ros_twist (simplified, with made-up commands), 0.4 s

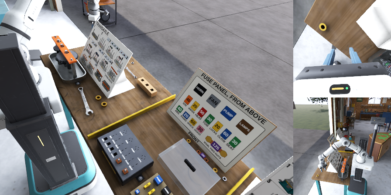R 451 -494 135, -1 1 -100, -81 58 1, 45. Base. Camera -777 -122 774, 56 -43 -71, -49 -86 13

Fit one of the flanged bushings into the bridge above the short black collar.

twist: {linear: {x: 0.042, y: -0.210, z: -0.141}, angular: {x: -0.02, y: -0.01, z: 0.42}}
gripper: {position: 0.045}
cmd_vel: {linear: {x: 0.000, y: 0.000}, angular: {z: 0.000}}
